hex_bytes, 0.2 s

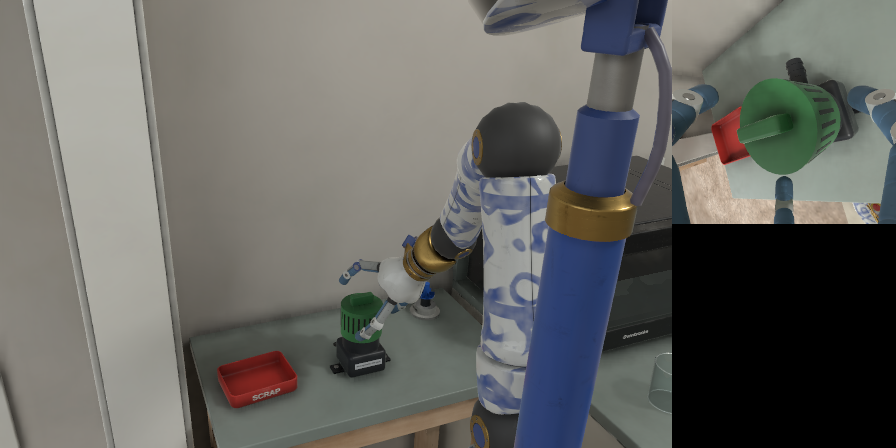R 62 624 1010, -52 77 38, 62 64 -45, 114, tips 0 -66 147, 56 32 147, -56 32 147. Base. Camera 1622, 0 41 91, 100 0 0

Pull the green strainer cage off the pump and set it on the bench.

7F88429018008008003648007C480180C8038007F4803800800800800
